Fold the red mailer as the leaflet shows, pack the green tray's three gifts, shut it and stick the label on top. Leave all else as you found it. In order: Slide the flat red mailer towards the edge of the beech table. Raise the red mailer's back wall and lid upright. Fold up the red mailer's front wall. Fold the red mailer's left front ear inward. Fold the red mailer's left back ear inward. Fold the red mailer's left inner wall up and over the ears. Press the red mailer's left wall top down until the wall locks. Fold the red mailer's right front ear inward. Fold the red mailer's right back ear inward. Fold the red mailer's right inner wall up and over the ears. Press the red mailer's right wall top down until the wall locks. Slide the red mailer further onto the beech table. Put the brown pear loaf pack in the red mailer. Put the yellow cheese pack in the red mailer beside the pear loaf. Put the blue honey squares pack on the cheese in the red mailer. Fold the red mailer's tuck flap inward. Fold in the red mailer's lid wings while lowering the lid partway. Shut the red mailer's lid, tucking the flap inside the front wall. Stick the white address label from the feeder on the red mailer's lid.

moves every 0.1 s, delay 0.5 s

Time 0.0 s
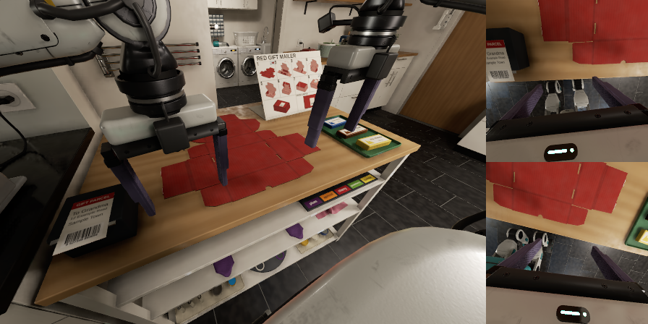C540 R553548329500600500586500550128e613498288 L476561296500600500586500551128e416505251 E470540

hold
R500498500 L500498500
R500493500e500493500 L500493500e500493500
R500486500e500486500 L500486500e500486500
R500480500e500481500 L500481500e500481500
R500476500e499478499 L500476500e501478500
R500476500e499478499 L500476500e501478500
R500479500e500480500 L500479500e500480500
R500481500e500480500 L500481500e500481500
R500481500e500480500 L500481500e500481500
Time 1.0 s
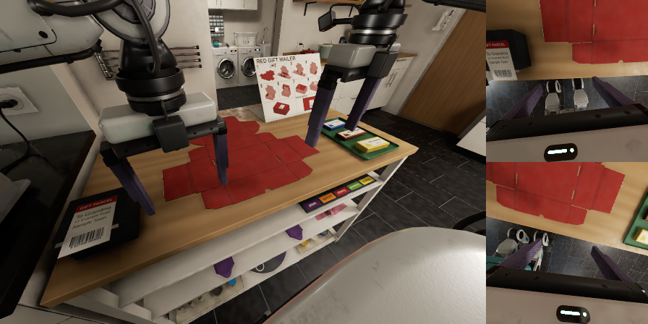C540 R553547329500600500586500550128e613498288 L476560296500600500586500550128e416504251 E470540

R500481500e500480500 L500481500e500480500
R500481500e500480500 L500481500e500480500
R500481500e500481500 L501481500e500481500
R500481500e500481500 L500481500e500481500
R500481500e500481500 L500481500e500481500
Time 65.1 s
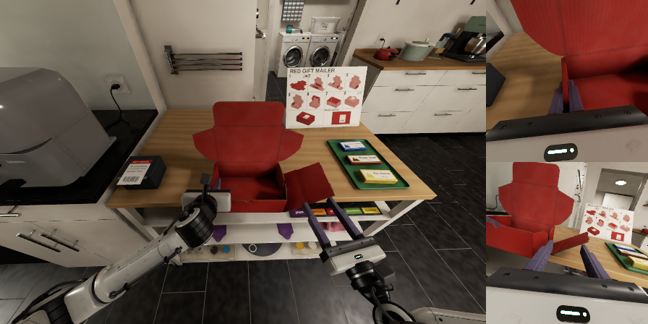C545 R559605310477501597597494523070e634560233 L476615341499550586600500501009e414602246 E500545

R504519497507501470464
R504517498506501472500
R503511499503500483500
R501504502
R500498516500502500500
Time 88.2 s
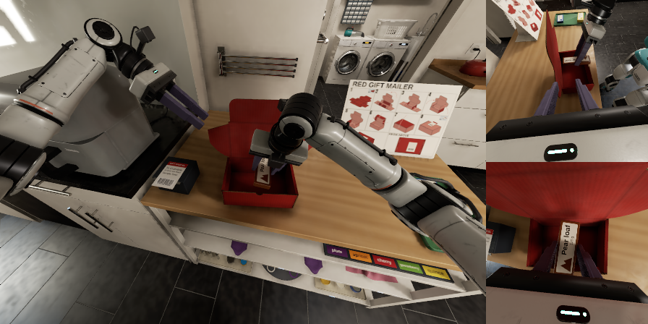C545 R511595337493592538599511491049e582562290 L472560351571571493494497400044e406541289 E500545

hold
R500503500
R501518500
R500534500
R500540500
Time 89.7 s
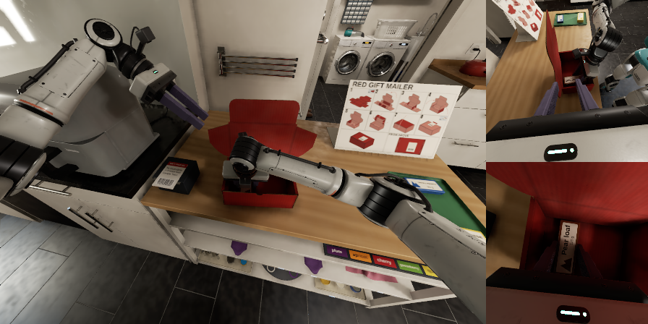C545 R504620339502593537600500494050e573568290 L472560351571570493494497400044e406541289 E500545

R500498500
R500484500e502490505
R500467500
R500456500
R500455499
R500472500
R504491500500500500500
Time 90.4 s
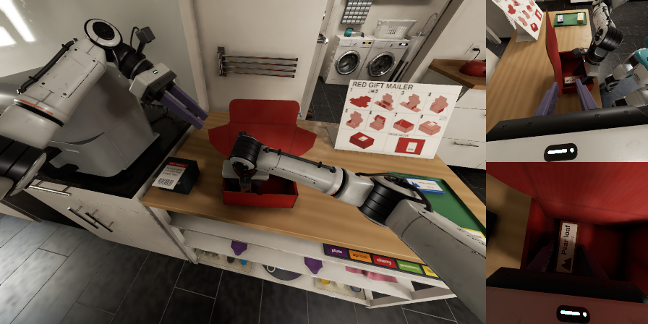C545 R504617339502593537600500494063e573566291 L472560351571570493494497400044e406541289 E500545

R524495500502503504500
R547491500505507509500
R558489498505509510500e562504477
R559491495503511508503
R558494493502513506500
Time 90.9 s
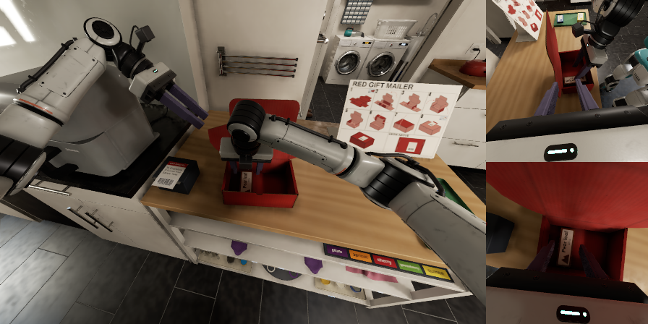C545 R505599339502593537600500494063e573558294 L472560352571570493494497400044e406541289 E500545

R559497491501514505500
R560499489499516504500
R560501486498517503500
R559504484498519502500e535490465
R559506482497520500500
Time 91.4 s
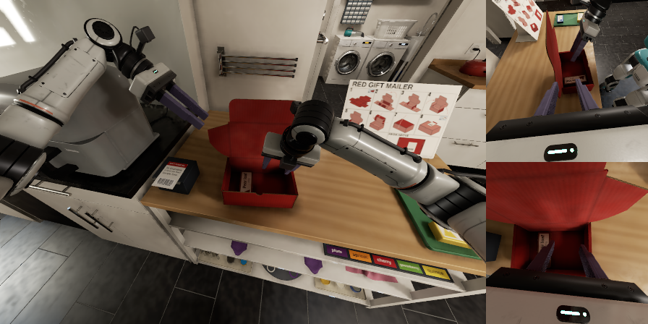C545 R534595337495589545596517477066e603561281 L472560351571570493494497400044e406541289 E500545

R559506481496521499500
R559508480496522499500
R559509479496522499500
R559509478495522498500
R558510477495523498500
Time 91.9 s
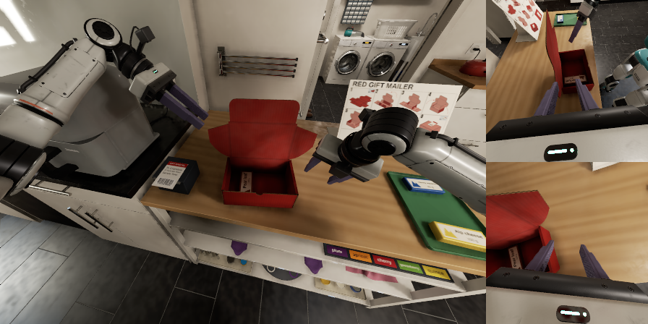C545 R568596329505590543582521446066e624557261 L472560352571570493494497400044e406541289 E500545

R558510477495523498500
R558510477496523498500
R557509477496523498500
R557508476496523498500
R556508476496523498500
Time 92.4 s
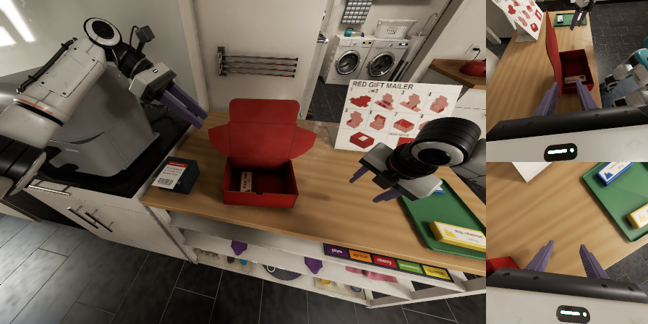C545 R600601317523593529552514415066e635549243 L472560352571570493494497400044e406541289 E500545

R556508476496522498500
R556507476496522498500
R556506475497522499500
R551506477497521499500
R531503486498513499500
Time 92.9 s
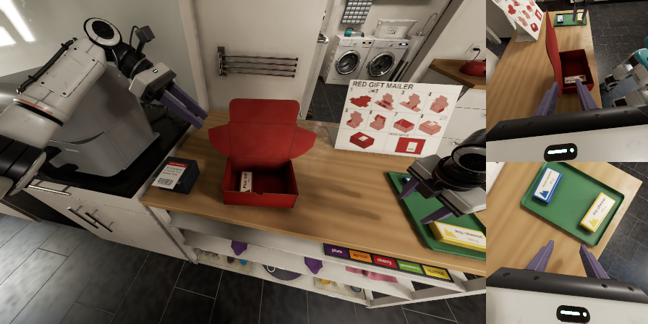C545 R633606305534594509510506401066e639538230 L472560352571570493494497400044e406541289 E500545

R510501495
hold
hold
hold
hold
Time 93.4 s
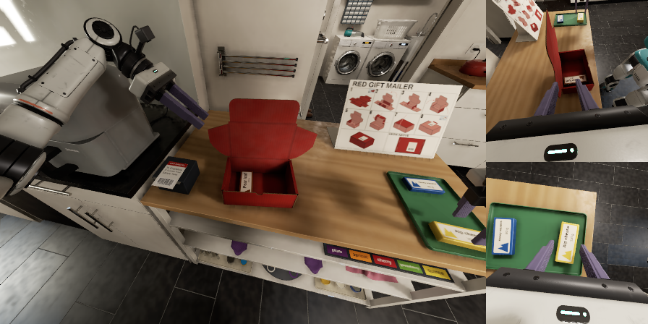C545 R659609293535593490473500404066e639534226 L472560352571570493494497400044e406541289 E500545

hold
R499500500
hold
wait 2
R501512500
R502525500
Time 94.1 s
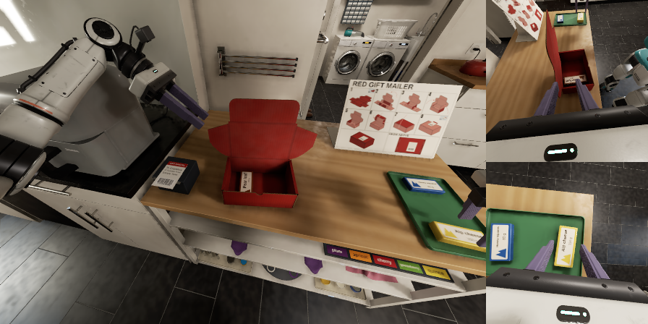C545 R659609293536593490473500404066e640533226 L472560352571570493494497400044e406541289 E500545

R502527500
R500521500500500500497
R499511501
R500503500
hold
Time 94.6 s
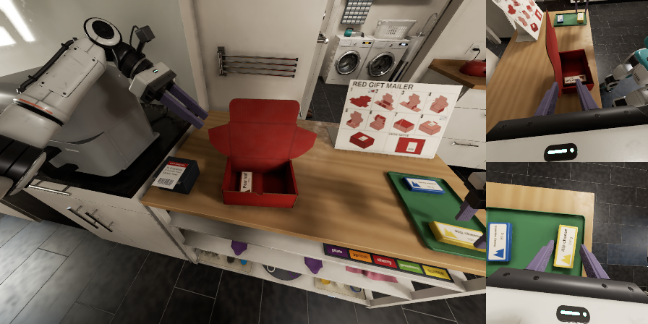C545 R660614293536593490473500404066e640535226 L472560352571570493494497400044e406541289 E500545

hold
R500500500500500500497
hold
R500500500500500500497
hold
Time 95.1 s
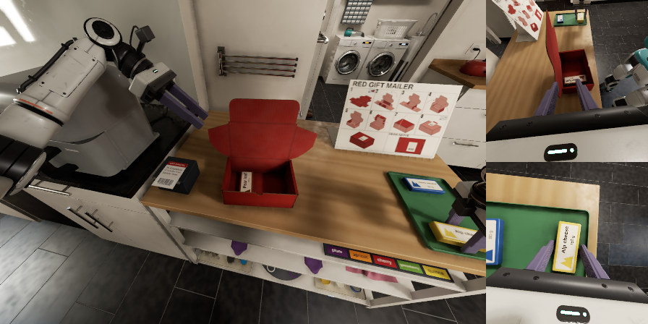C545 R660620293536593490473500404063e639537227 L472560352571570493494497400044e406541289 E500545

R500500500500500500497
hold
R500500500500500500497
hold
hold
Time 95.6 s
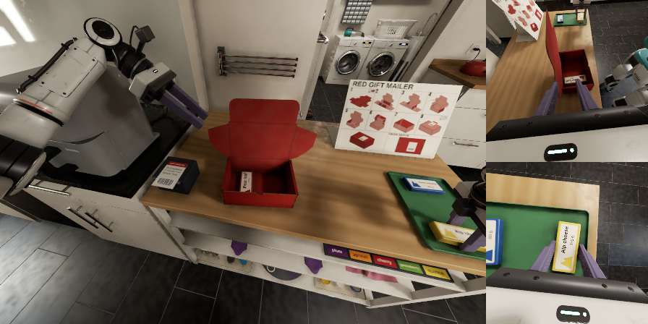C545 R660620293536593490473500404057e639537227 L472560352571570493494497400044e406541289 E500545

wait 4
R500497500
R500484500
R500472500
R500479500
R496492502500498500500
R475497511502490502500
R452496520504482503500
R441494524505478503500
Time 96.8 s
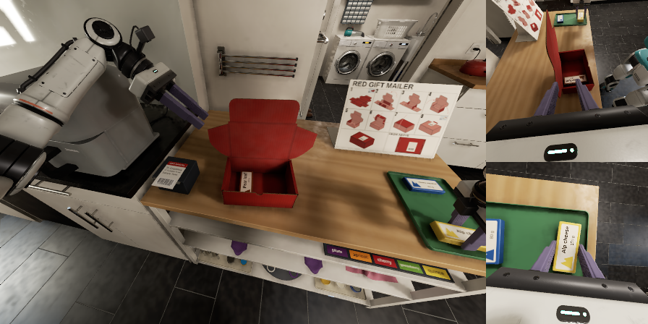C545 R660615293536593490473500404054e639534226 L472560351571570493494497400044e406541289 E500545

R440494525504478503500
R441494525504478503500
R441493525505478503500e498513516
R440491523504477503500e496514520
R439489523504477503500e494520523
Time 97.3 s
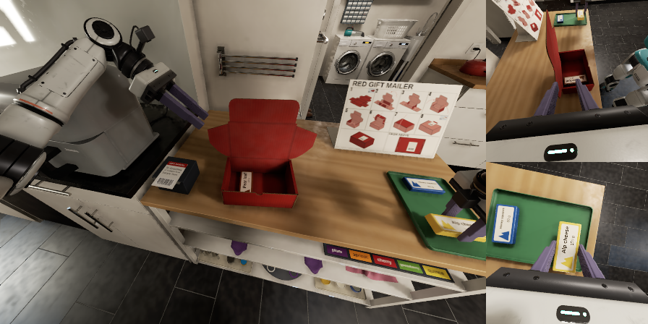C545 R645611299534594501492504400054e640535227 L472560351571570493494497400044e406541289 E500545

R440489522504476503500
R440487521504476503500
R439485520504476503500
R439484519504475503500
R439485518504474502500
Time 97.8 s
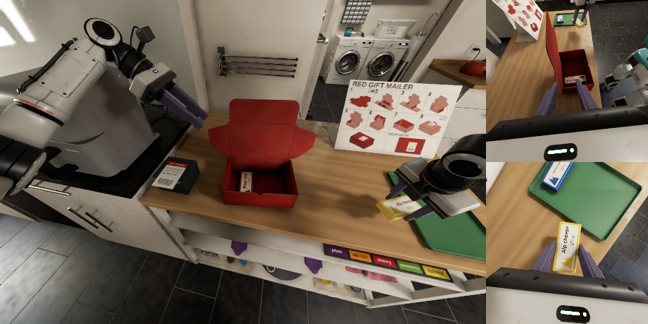C545 R612606312524595521535512407054e637544237 L472560352571570493494497400044e406541289 E500545

R439486517504474501500
R439488517503475499500e474510539
R439491517503476497500e468507542
R439495517502477494500e461505544
R440499516501478491500
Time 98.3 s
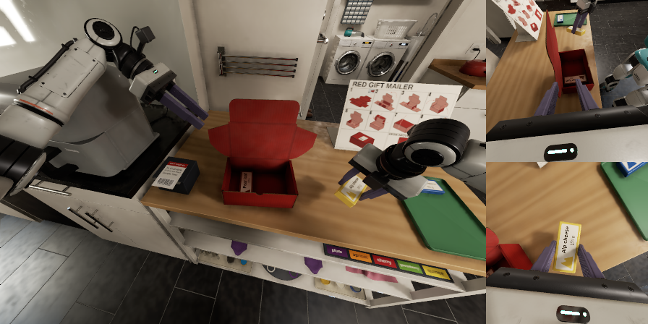C545 R578599323506593536572521434054e629555254 L472560351571571493494497400044e406541289 E500545

R442505517499481487500
R448509517498484485500
R468506510499490491500
hold
hold
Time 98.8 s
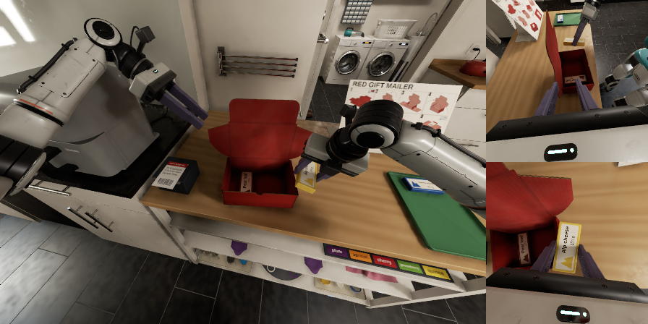C545 R544594332494592539596517476054e608559278 L472560351571571493494497400044e406541289 E500545

hold
hold
hold
R500517500
R500535500
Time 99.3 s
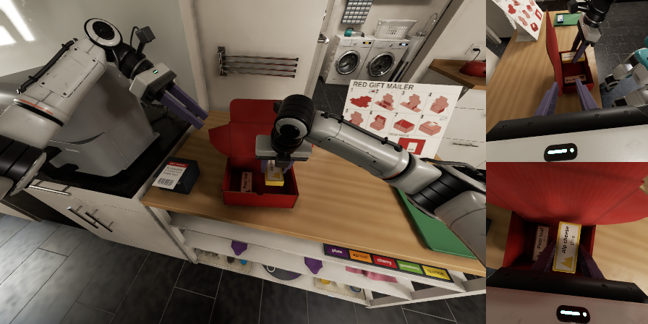C545 R526597337502593537600500495054e592558288 L472560352571570493494497400044e406541289 E500545

R500542500
R500539500
R500531500e502510494
R500522500500500500515
R500511500
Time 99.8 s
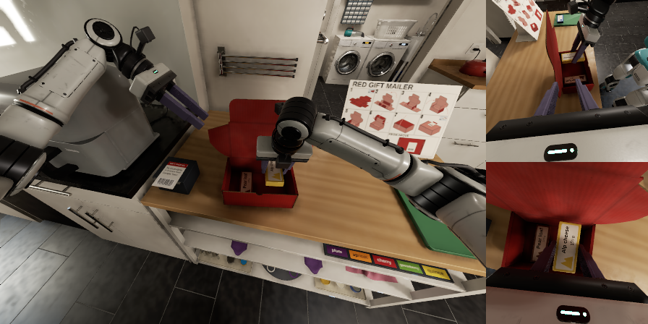C545 R526603337502593537600500495054e593562287 L472560352571570493494497400044e406541289 E500545

R500503499
hold
hold
hold
hold
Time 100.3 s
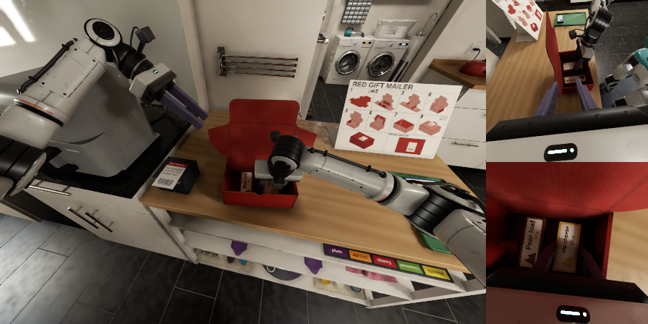C545 R526620337502593537600500495054e594568283 L472560351571570493494497400044e406541289 E500545

hold
R500498500
R500484500
R500468500
R500457500
R500455500
R500471500
R504489501501501500500
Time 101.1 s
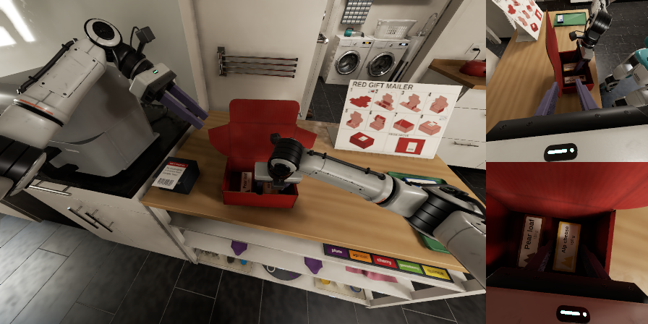C545 R526619337502593537600500495069e594567284 L472560351571570493494497400044e406541289 E500545

R525489506504505501500
R547481511506509503500e537490483
R559482512506513504500
R563489510505516503500
R564499507504518501500
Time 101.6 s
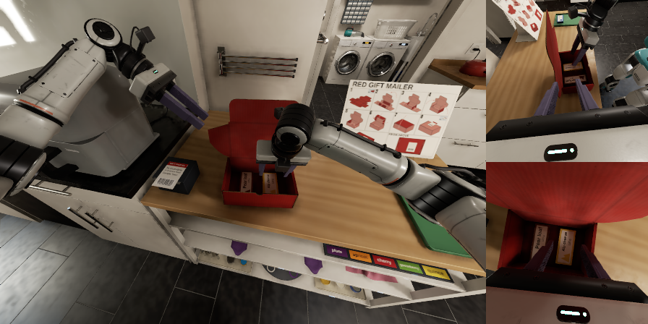C545 R527600338501593537600501495069e593560287 L472560352571570493494497400044e406541289 E500545

R565506506503520499500
R565512503501521498500
R565516501500522497500e518497480
R565517500500524496500e515496483
R564517499500524496500
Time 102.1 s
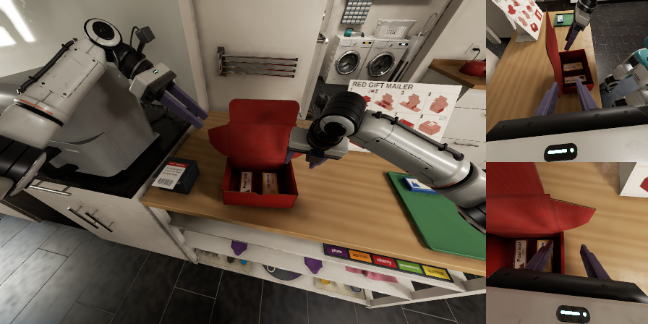C545 R555593343507589546596507472069e614556275 L472560351571570493494497400044e406541289 E500545

R565515498500524496500
R566513497500524495500
R565510497500524495500
R565506497500524496500
R565503497500523496500e502495499
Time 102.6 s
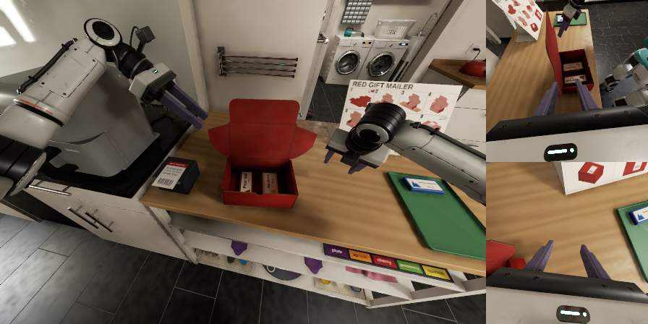C545 R591600344529587540576504435069e623555264 L472560352571570493494497400044e406541289 E500545

R565502496501523496500e500495503
R565501496501523495500e496497508
R563502496501523495500e492499512
R559505495502522496500e490499516
R555509494501521496500e485499520
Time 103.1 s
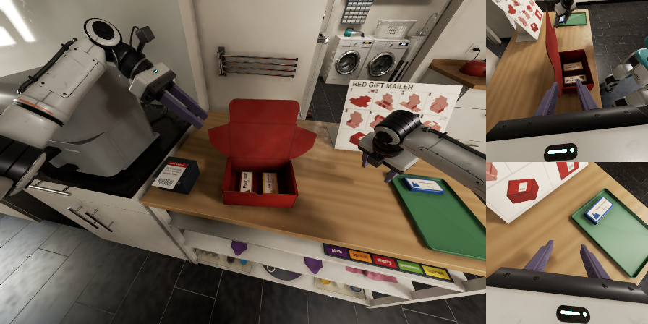C545 R628606343550584520539499408069e625555261 L472560352571570493494497400044e406541289 E500545

R537507496501514497500
R514502500501505498500
hold
hold
R500511501500500500497
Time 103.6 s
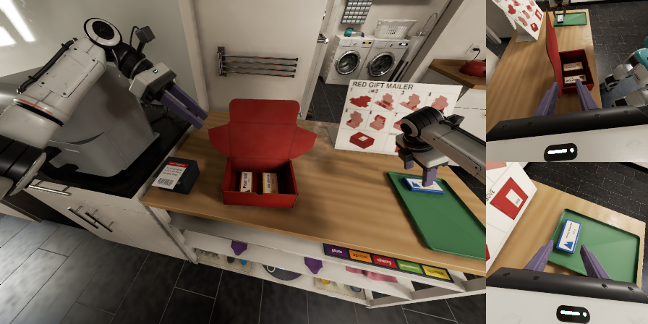C545 R663608340560580497495499400069e620554269 L472560352571570494494497400044e406541289 E500545

R501521501
R500522500
R500517500
R499509501
R500503500500500500497
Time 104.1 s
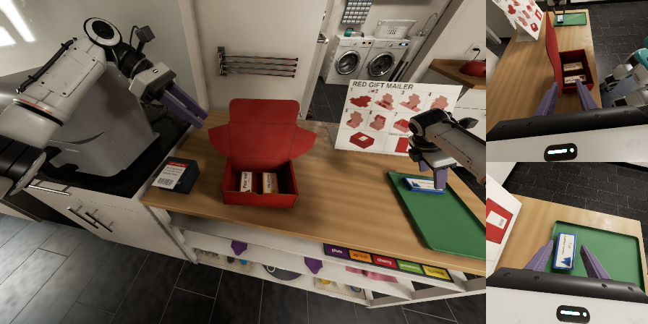C545 R669610340561579492486500401069e618554271 L472560352571570493494497400044e406541289 E500545

R500500500
R500500500500500500497
hold
R500499500500500500497
hold
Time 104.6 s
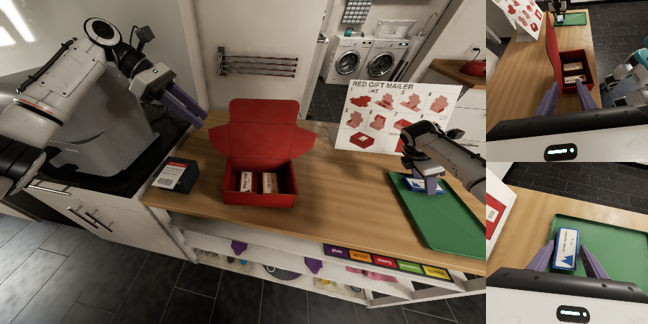C545 R669618340561579492486500401063e616557272 L472560352571570493494497400044e406541289 E500545

R500500500500500500497
hold
hold
hold
hold
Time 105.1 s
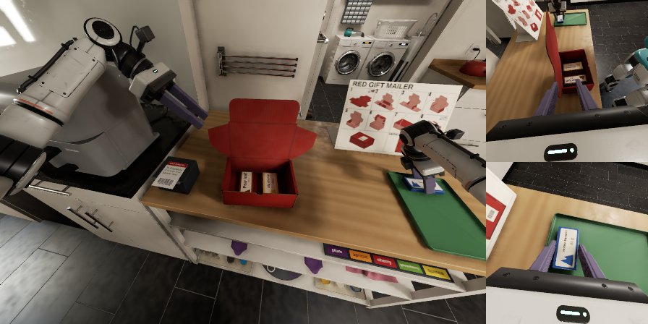C545 R669618340561579491486500401058e616557272 L472560351571570493494497400044e406541289 E500545

hold
R500497500
R500484500
R501473500
R500480500
R496492500500498500500
R480495502500492500500
R462492502501485501500
R450490501501481501500e518498476
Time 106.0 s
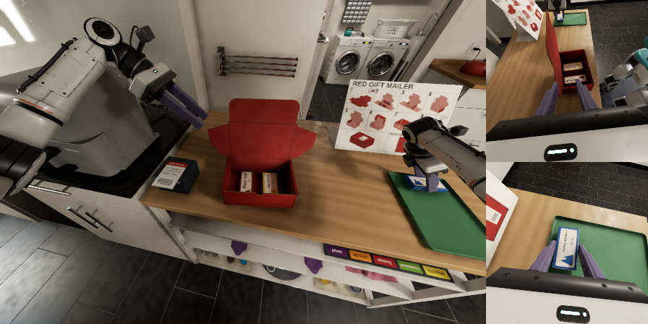C545 R670612340561579491486500401057e618555271 L472560351571570493494497400044e406541289 E500545

R443491501501479501500e514496481
R437494500501478501500e510499484
R435495498501478501500e507500488
R435494498501477501500
R435493497501477502500
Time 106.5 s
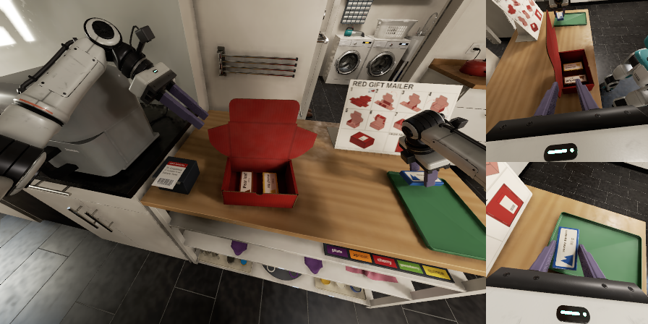C545 R655607340561579505506501400057e624555263 L472560352571570493494497400044e406541289 E500545

R435493496500477502500
R435491496500477502500
R434490496501476503500e496501506
R433490496501476503500e495500509
R433489496501476502500e491502514
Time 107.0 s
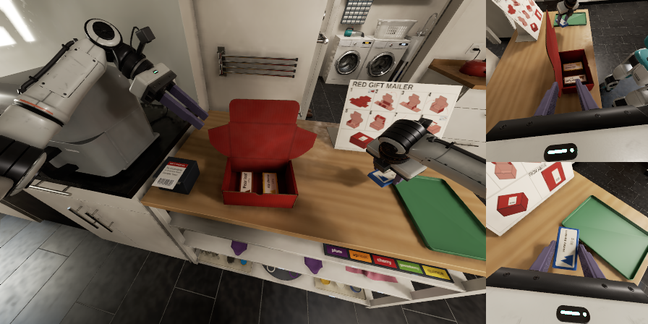C545 R620604339552579532548504412057e628555256 L472560351571570493494497400044e406541289 E500545

R433488497501476502500e488504517
R434489498500477502500e483506521
R434490498500478501500e479506525
R434492500501480499500e474506529
R435496502501481498500
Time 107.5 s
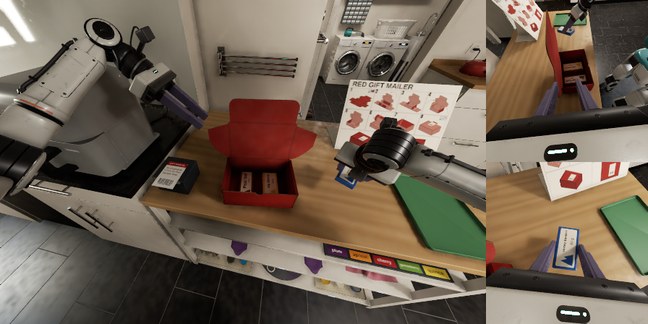C545 R583598336529580552581508442057e625556260 L472560352571570493494497400044e406541289 E500545

R436500504501483496500
R437506506500486494500
R449507506500490494500
R475504503
hold
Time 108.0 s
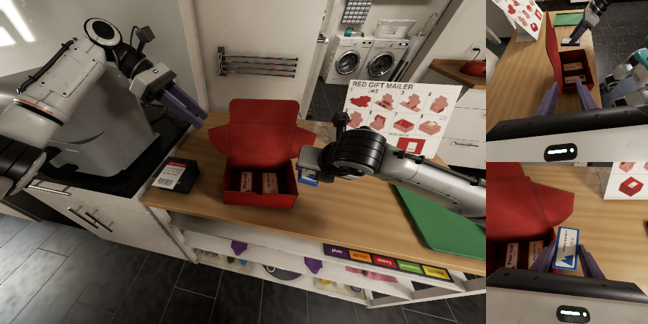C545 R547593336507579560598507479057e612559275 L472560351571570493494497400044e406541289 E500545

R502500499
hold
R500509500e503501498
R500529501e505508494
R501540500
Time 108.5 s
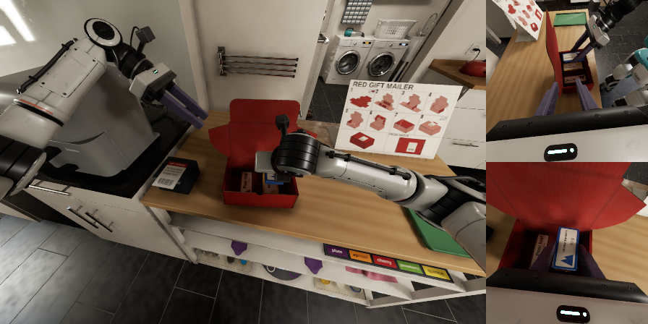C545 R526596338504579561600500494057e595562285 L472560352571570493494497400044e406541289 E500545

R501536500
R500524500500499500514
R499511499
R499502499
hold
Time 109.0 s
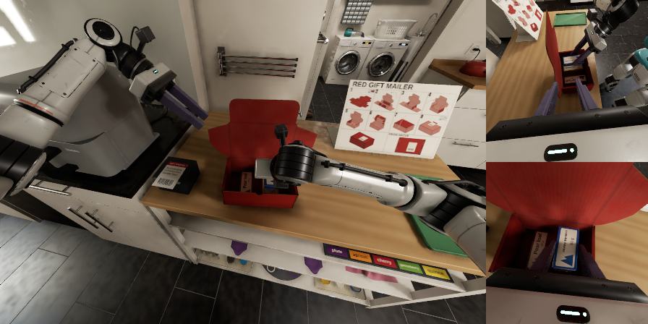C545 R526606338504579561600500494057e597566283 L472560351571570493494497400044e406541289 E500545

hold
hold
R500494500
R500484500
R500474500
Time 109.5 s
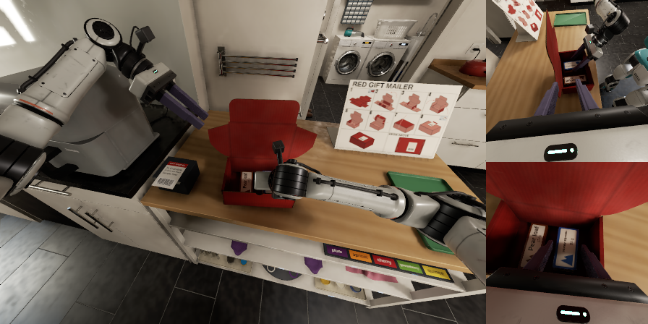C545 R526613337503579561600500495071e597568281 L472560352571570493494497400044e406541289 E500545

R501468500
R500472500
R500486500
hold
hold
hold
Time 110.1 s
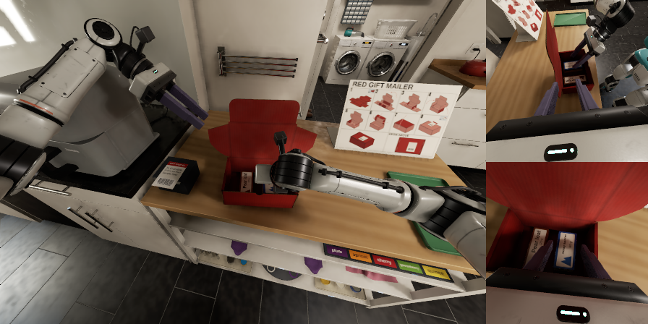C545 R526602337503579561600500495071e597565283 L472560352571570493494497400044e406541289 E500545

hold
R509479504502488500460e525484492 L505508514501500500500
R518457508504475500460e548471480 L512516525502500500500
R522451510504470500460e553469471 L524524518502500500500
R521454511505469500500 L530530507
R520456512506470501460 L532533502
R521459513506470501469 L532532501
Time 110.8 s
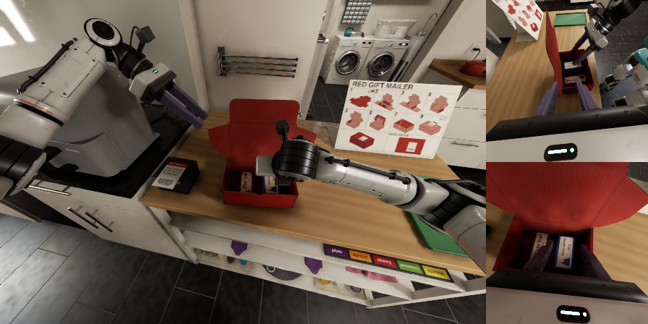C545 R527598337501579561600500498071e601561283 L473560352571570494494497400044e409541290 E500545

R522461516506470501500 L528527500
R521463518507470501500 L520520499500500500460
R518466522508470501500 L510511500500500500460
R516469526508471502500 L503504500500499500460
R510475529508474502500
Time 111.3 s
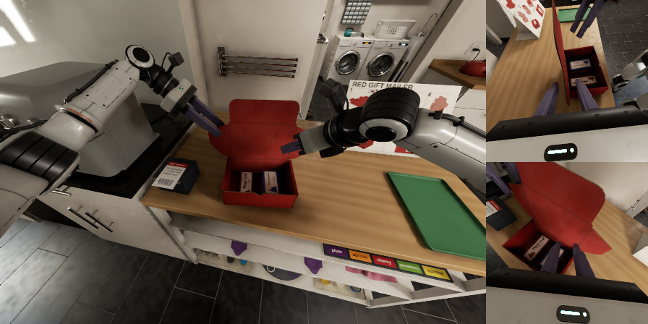C545 R538572344466573559586498552031e624547266 L487576359571570495494499400044e418547293 E500545

R506480532508477502500 L499500500500500500464
R503486527507482502500
R501494514504491501500
R495502504
R481509501
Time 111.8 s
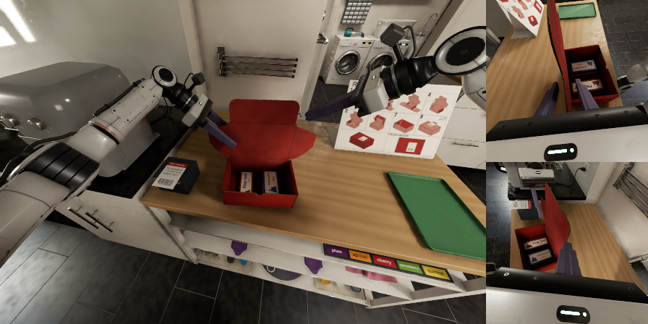C545 R549553356435564540546491589000e621544271 L494583359571571495495499400025e420551293 E500545

R469515501
R465516501
R471511495
R484499481e509502492
R495493470e519498484
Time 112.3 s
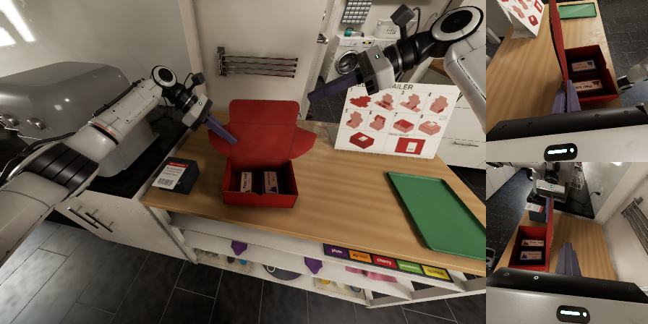C545 R548549365425559530526485595000e612543280 L494583359571571495494499400003e421551293 E500545

R498497465
R497506465
R498514470
R499523476
R500531483
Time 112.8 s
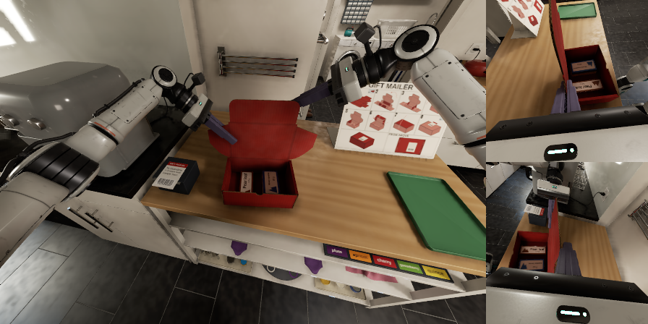C545 R534553360426560531527484595000e615546277 L494583359571571495494499400002e421551293 E500545

R501535492
R502536500
R502531504
R502519504
R501505500
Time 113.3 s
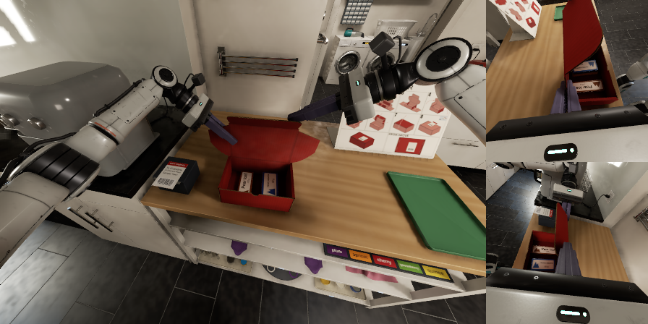C545 R533558345425558532527483595000e623550267 L495583358571571494491501400003e421551293 E500545

R501484498
R501469501
R501464509
R507467513
R522473507e502485502
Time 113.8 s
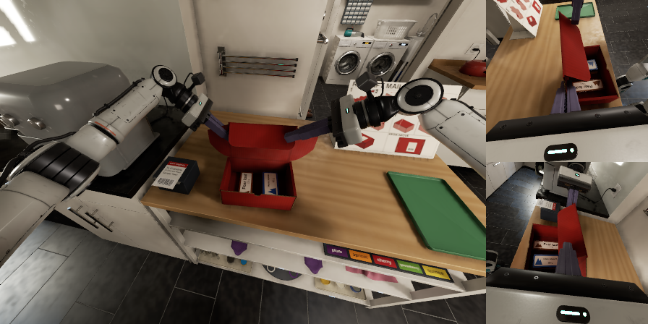C545 R533570344425559531526484595000e623554265 L494583358571571494493499400002e421550293 E500545

R528481501
R518491499
R511505503498498499500
R524523512494493496500
R537536517490489494540 L501500500500500500514
